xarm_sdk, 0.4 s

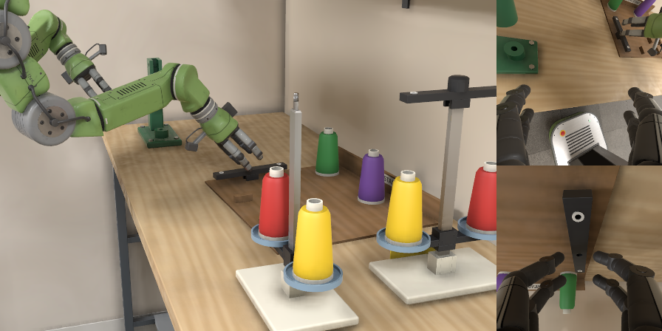R 568 -148 61, 64 -4 -77, 6 100 0, 38, tips 18 -27 147, 18 27 146, -18 27 146, -18 -27 146. L 345 200 147, 45 -47 -76, -32 -88 36, 126, tips 18 74 147, 18 -74 147, -18 -74 147, -18 74 147. Base. Camera -117 -1440 516, 45 84 -31, 88 -47 -1
right.set_servo_cartesian([568.4, -148.3, 61.0, -179.7, 40.0, 176.8])
right.set_gripper_position(256)
right.move_thumb(18.2, -27.3, 147.0)
right.move_index(18.4, 26.8, 146.3)
right.move_middle(-18.4, 26.9, 146.2)
right.move_ring(-18.4, -26.9, 146.5)
left.set_servo_cartesian([345.2, 199.6, 146.8, 154.8, -33.4, -5.8])
left.set_gripper_position(850)
left.move_thumb(18.4, 74.0, 146.6)
left.move_index(18.4, -74.1, 146.5)
left.move_middle(-18.4, -74.1, 146.5)
left.move_ring(-18.4, 74.1, 146.5)
base.move(0.0, 0.0, 0.0)

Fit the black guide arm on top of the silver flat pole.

right.set_servo_cartesian([586.7, -149.3, 39.3, -180.3, 39.8, 176.4])
right.move_index(18.4, 27.1, 146.4)
right.move_middle(-18.4, 27.5, 146.2)
right.move_ring(-18.4, -27.4, 146.2)
left.set_servo_cartesian([345.7, 199.6, 146.6, 154.8, -33.5, -5.8])
base.move(-0.1, -0.1, 0.0)
